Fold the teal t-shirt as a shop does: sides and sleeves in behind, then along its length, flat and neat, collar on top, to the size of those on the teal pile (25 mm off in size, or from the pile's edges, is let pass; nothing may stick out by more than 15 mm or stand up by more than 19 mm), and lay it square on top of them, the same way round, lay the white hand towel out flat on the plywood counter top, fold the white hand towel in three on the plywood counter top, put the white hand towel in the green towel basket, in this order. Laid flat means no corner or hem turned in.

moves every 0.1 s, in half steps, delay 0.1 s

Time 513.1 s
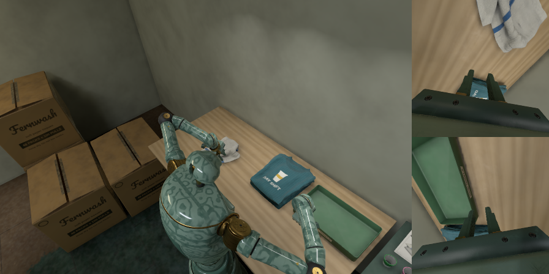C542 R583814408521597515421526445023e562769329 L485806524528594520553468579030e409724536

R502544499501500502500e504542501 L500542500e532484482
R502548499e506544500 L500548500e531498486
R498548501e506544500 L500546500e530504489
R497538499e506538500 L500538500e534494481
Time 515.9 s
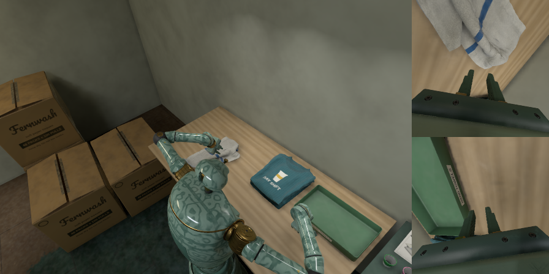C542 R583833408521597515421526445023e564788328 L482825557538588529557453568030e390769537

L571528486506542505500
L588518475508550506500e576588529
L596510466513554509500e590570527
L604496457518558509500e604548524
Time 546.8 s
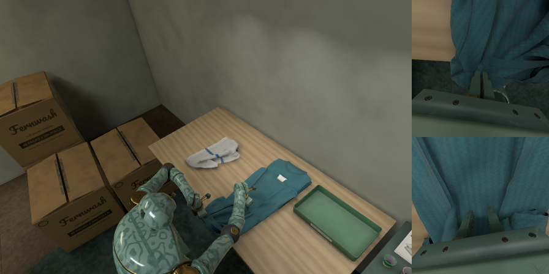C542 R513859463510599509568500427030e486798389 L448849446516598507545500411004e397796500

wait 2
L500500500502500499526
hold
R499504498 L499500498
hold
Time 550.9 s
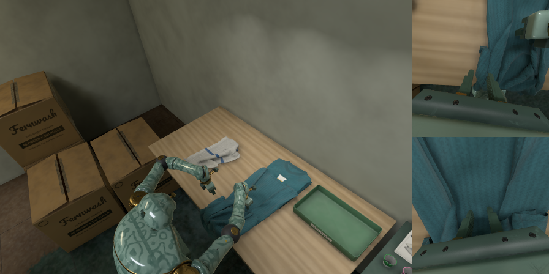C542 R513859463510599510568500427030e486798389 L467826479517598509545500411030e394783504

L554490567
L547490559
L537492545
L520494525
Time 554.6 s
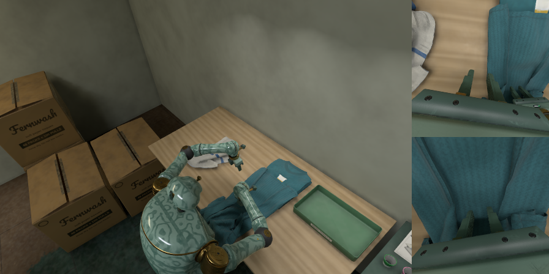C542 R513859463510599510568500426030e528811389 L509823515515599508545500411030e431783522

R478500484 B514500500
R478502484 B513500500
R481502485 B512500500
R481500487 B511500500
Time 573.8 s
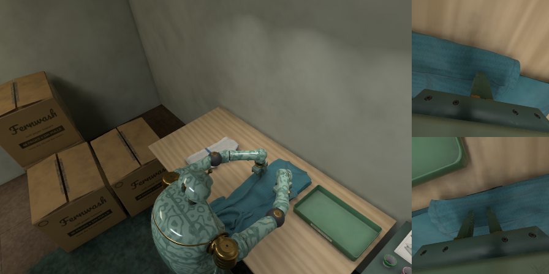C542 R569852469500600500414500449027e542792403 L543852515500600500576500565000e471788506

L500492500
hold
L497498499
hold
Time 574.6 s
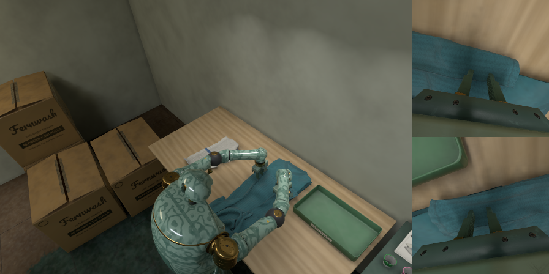C542 R569853469500600500414500449027e542792403 L543851515500600500576500565032e471788506

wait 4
R500502500 L499502498
L499506498
R497502499 L498508501
L498508501
hold
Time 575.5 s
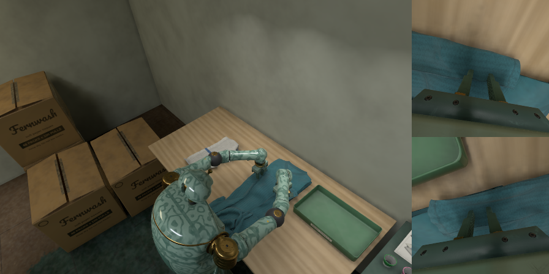C542 R569853469500600500414500449027e542792403 L543853515500600500576500565032e471789506

hold
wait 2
L499502498
L499504498
hold
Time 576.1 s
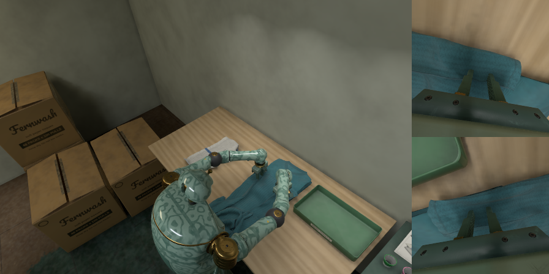C542 R569853469500600500414500449027e542792403 L543853515500600500576500565032e471789506

hold
hold
L500502500
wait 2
R500502500 L498502501
R500504500
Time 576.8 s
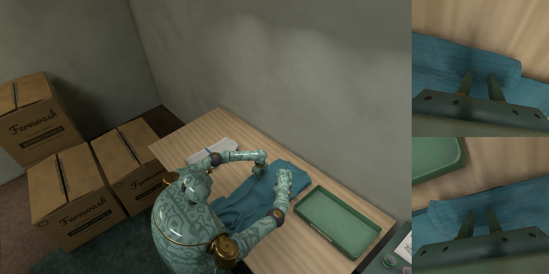C542 R569853469500600500414500449027e542792403 L543853515500600500576500565032e472789506

hold
hold
R499502498
R499504498
hold
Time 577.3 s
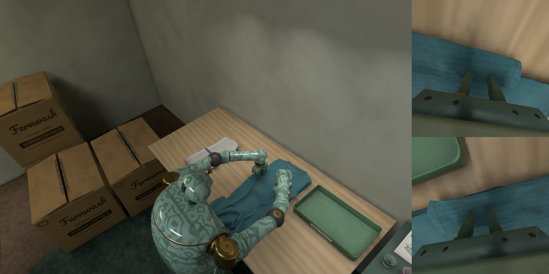C542 R569854469500600500414500449027e542792403 L543853515500600500576500565032e471789506

R500502500
hold
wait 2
R499504498
hold
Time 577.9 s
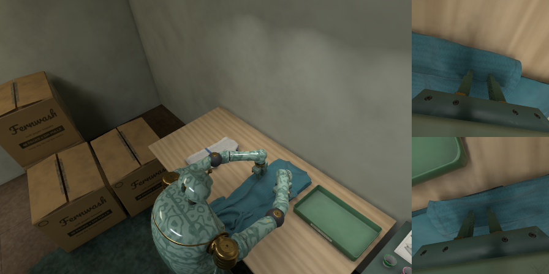C542 R569854469500600500414500449027e542792403 L543853515500600500576500565032e471789506

hold
hold
R500504500
R500506500
R499504498500500500500
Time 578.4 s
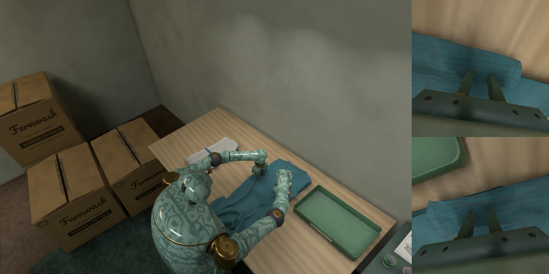C542 R569854470500600500414500449027e542792403 L543853515500600500576500565032e471789506

hold
R501504497
hold
hold
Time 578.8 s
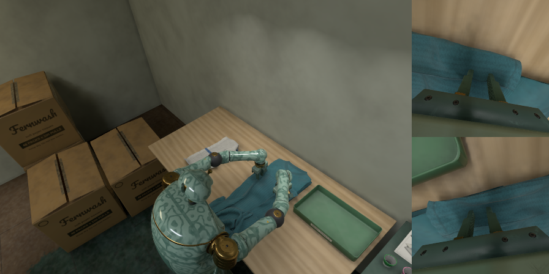C542 R569854469500600500414500449027e542793403 L543853515500600500576500565032e471789506

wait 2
R499504498500500500497 L500502500500500500497
hold
R499504498500500500497 L500502500500500500497
hold
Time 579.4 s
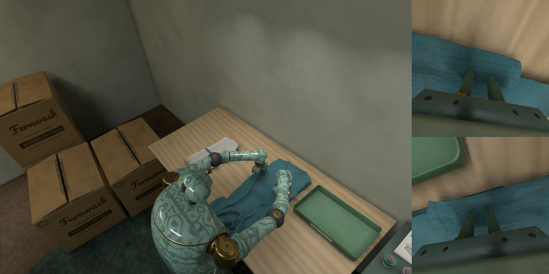C542 R569854469500600500414500449022e542793402 L543853515500600500576500565026e472789506

R499502498498500501497 L500502500500500500497
hold
R500504500500500500497 L500502500500500500497
hold
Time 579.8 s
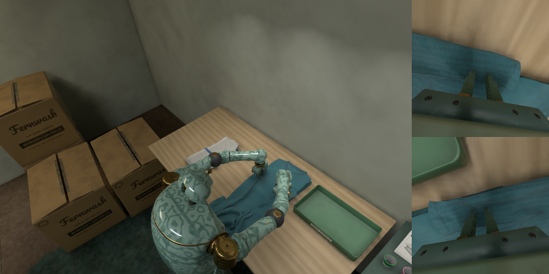C542 R569854469500600500414500449017e542793403 L543854515500600500576500565021e472789506

R499502498500500500497 L499502498500500500497
hold
R500504500500500500497 L498502501500500500497
R500504500
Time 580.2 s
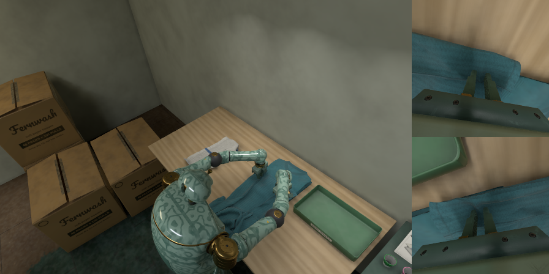C542 R569854469500600500414500449012e542793403 L543854514500600500576500565016e471789506

R499502498500500500497 L500500500500500500497
hold
R499502498500500500497 L500502500500500500497
hold
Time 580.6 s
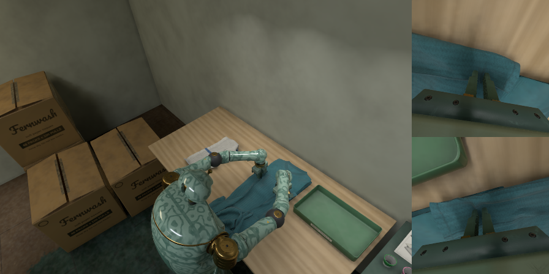C542 R569854469500600500414500449004e542793402 L543854515500600500576500565011e471789506

R500504500498502501497 L500500500500500500497
L500500500
R500502500500500500500 L500502500500500500497
hold
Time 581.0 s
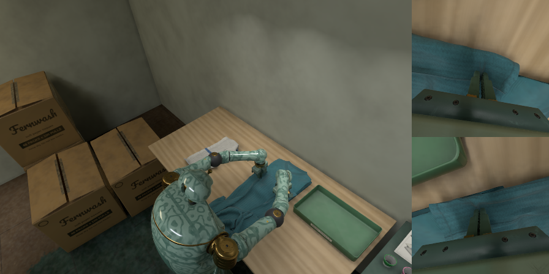C542 R569854469500600500414500449002e542793403 L543854515500600500576500565002e471789506

hold
R499502498500500500507 L500500500
hold
L500500500500500500507
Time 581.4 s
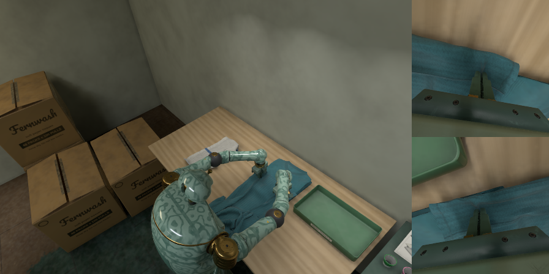C542 R569854469500600500414500449002e542793403 L543854515500600500576500565002e471789506

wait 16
R500496500503498501500 L501492497497500499500
R498488501503498503500 L503484495497502497500e500486506
R498482501506498505500 L508478491495504497500e499484503
R497480503508498504500 L510476486494504495500
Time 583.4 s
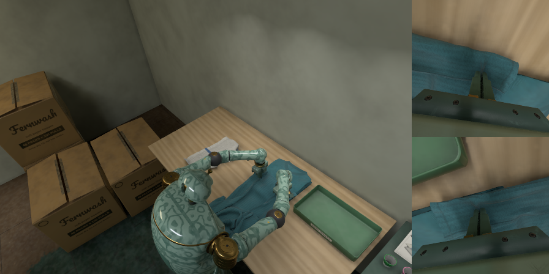C542 R569853470499600502414500448002e543792401 L543851514501600498577500564002e471787507

R495482506508498504500 L515476481494508494500
R494482508506498505500 L516478476492510496500
R492486509506498505500 L517484474492508496500
R494490508505498503500 L516488476496508495500
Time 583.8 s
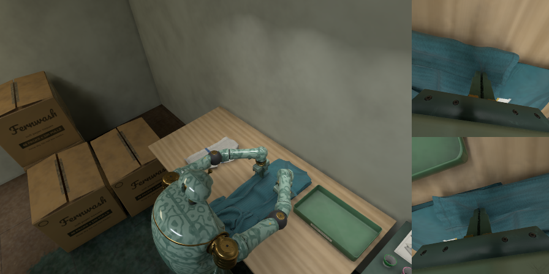C542 R568849471495600507415500447002e544791400 L547847509504600493580501559002e473786505

R495496506503498501500 L508492485
hold
L500500500498500501500
L500500500
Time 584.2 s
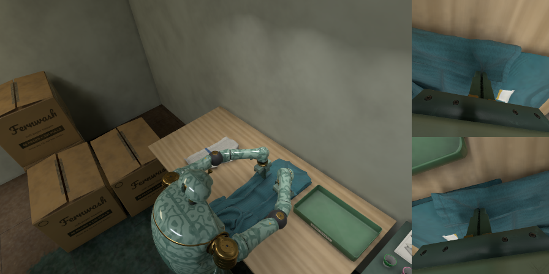C542 R567848472494599508416500446002e544791400 L548845507506599492582500557002e473785505

hold
hold
hold
R500498500
hold
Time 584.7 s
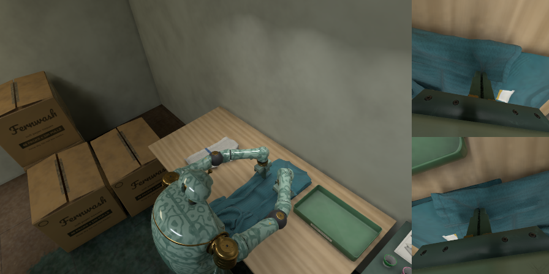C542 R568848472494599508416500446002e544791400 L548845507506599491582500557002e473786505

hold
R494498508503496501500 L509500487499502498500
R489500518506492505500 L517502474497504497500
R487502525508488504500 L522506468494506495500
R485502528509488503500 L523508466492508494500
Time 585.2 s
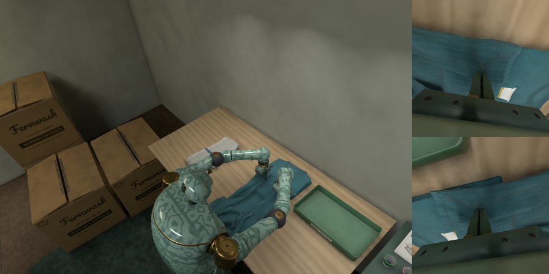C542 R566848475492599510418499442002e542791403 L551846504507599489583500555002e476786501

R488502523508488506500 L519508473492508494500
R492504515508490504500 L513510481494506495500
R493508513505492503500 L509514487497504497500
R496512508503494501500 L506514492497502497500
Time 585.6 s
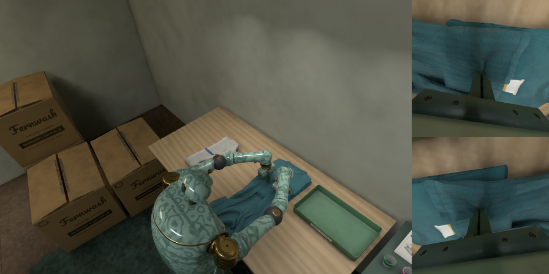C542 R564849479487598515424500435002e540792406 L555848498510598484586500551002e478788497

R497512505 L503512497
R499510503502498499500 L501512497
L499508498500502500500
hold
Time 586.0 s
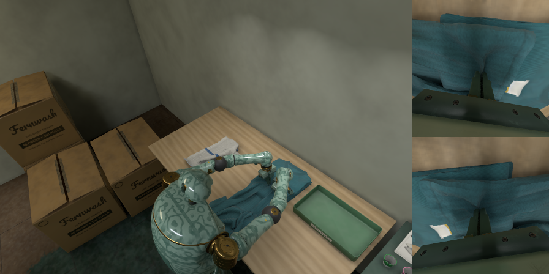C542 R563852480487598516425501434002e538793407 L555851498510598483587500550002e478789496

hold
hold
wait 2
R503504495496500499500 L499504504503500501500
R503508491492500496500 L496506508505500503500
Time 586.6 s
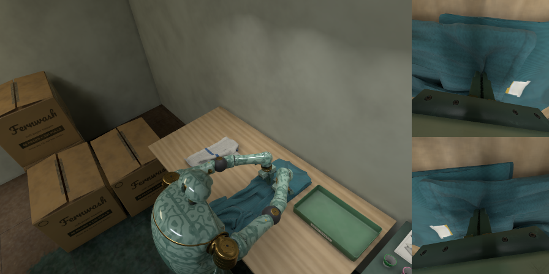C542 R564852480487598516425500434002e538793408 L555852498510598483587500550002e479789495

R503506495 L497504505
L498502501
hold
hold
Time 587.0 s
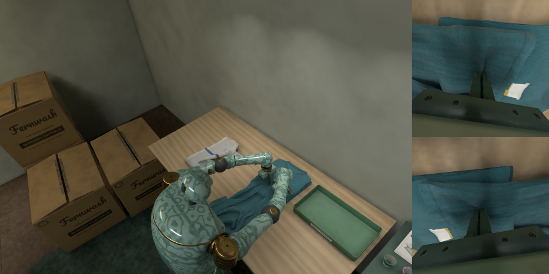C542 R564853479488598513425500434002e537793408 L555852499509598485587500549002e479790495

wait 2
R499502498 L500502500
R499504498
L500502500
hold
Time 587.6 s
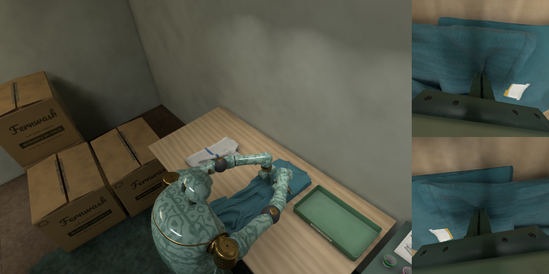C542 R564853479488598513425500434002e538793408 L555853499509598485587500550002e479790495

hold
hold
R500502500 L500502500
R500504500 L500504500
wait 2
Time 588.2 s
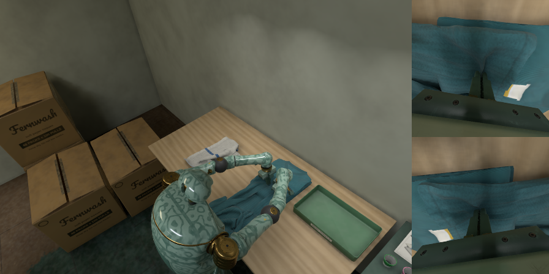C542 R564854479488598513425500434002e537793408 L555853499509598485587500550002e479790494

hold
L500502500
R500504500 L500504500
hold
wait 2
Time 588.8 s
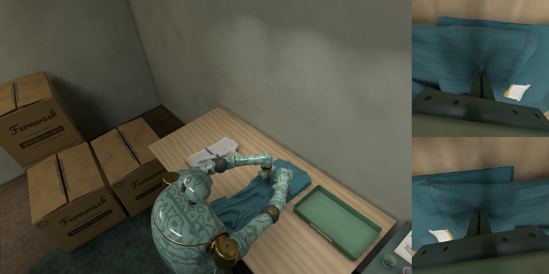C542 R564854479488598513425500434002e537793408 L555853499509598485587500549002e479790494

R499504498
R499506498 L498504501
hold
hold
hold
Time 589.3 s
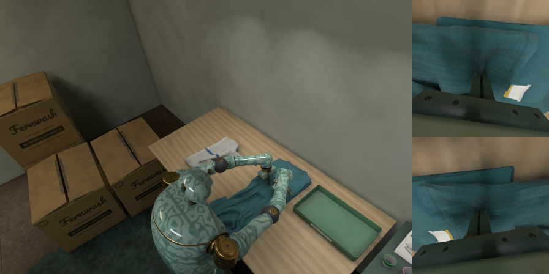C542 R564854479488598513425500434002e537793408 L555854499509598485587500550002e479790494

R503504503501500497500 L503502503502500499500
R506504506505500494500 L508502506505500494500
R511504507506500492500 L514504510506498492500
R516504510505500490500 L517504514508498491500
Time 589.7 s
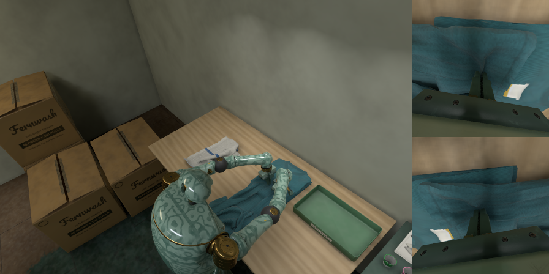C542 R565854480492598516425504434002e538794407 L556854500512598487587496550002e479790495

R521504514509500487500 L521502514509500489500
R524504516510500484500 L524502518510500486500
R526504517510500484500 L525504520512500484500
R529504518510500484500 L527502521512500484500
